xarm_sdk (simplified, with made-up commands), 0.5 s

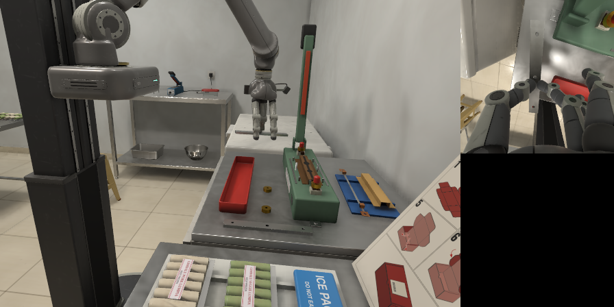R 499 248 129, -2 4 -100, 22 -97 -4, 1, tips 0 -15 176, 30 94 177, 0 9 178, -30 94 177. Base. Camera 499 -794 366, -10 94 -32, 99 11 3
arm.set_servo_cartesian([499.5, 247.9, 129.0, -177.5, 0.3, 12.9])
arm.set_gripper_position(4)
arm.move_thumb(0.0, -14.9, 176.2)
arm.move_index(30.3, 93.8, 176.7)
arm.move_middle(0.0, 9.1, 177.7)
arm.move_ring(-30.3, 93.7, 176.8)
base.move(0.0, 0.0, 0.0)

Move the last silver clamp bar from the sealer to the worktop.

arm.set_servo_cartesian([501.2, 253.0, 49.1, -177.1, 0.0, 14.5])
arm.set_gripper_position(0)
arm.move_thumb(0.0, 22.1, 153.2)
arm.move_index(30.3, 93.2, 177.3)
arm.move_middle(0.0, -39.8, 139.7)
arm.move_ring(-30.3, 93.9, 176.7)
base.move(0.1, 0.0, 0.0)
